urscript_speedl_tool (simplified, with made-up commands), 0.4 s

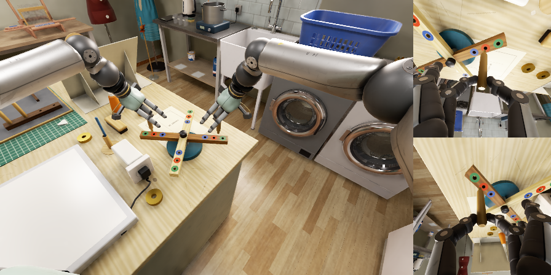R 53 461 561, -31 91 27, -67 -1 -74, 11, tips 0 -16 144, 23 78 145, 0 13 146, -23 78 145. L -246 462 576, 22 91 34, -84 1 54, 11, tips 0 16 144, 23 -78 145, 0 -13 146, -23 -77 146. Base. Head 8 46. Camera 672, 0 72 69, 100 0 0

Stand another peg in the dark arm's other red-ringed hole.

right: speedl(in_tool([-0.018, -0.020, 0.047, 0.00, 0.00, 0.00]), a=5)
right: rq_move(255)
right: set_thumb([0.000, 0.000, 0.000])
right: set_index([0.000, 0.000, 0.000])
right: set_middle([0.000, 0.000, 0.000])
right: set_ring([0.000, 0.000, 0.000])
left: speedl(in_tool([0.014, 0.057, 0.033, -0.08, -0.02, -0.18]), a=5)
left: rq_move(254)
left: set_thumb([0.000, 0.000, 0.000])
left: set_index([0.000, 0.000, 0.000])
left: set_middle([0.000, 0.000, 0.000])
left: set_ring([0.000, 0.000, 0.000])
set_base([0.000, 0.000, 0.000])
set_head([0.00, 0.00])
